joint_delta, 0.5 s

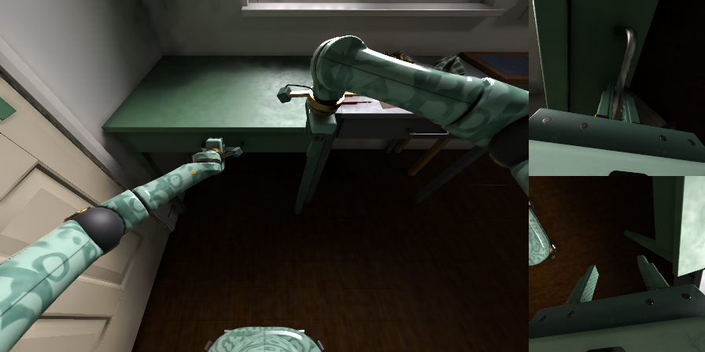R joints 103 29 -82 92 114 -110 8, 607 -123 855, 18 1 -98, 98 -1 18, 66. L joints 64 20 -64 64 8 -47 -9, 769 171 673, 86 0 -51, -51 0 -86, 12. Torso joints 171. Base. Head 0 52. Camera 222 0 1194, 61 0 -79, 0 -100 0

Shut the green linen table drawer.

L500501500501501499500521 B500500500
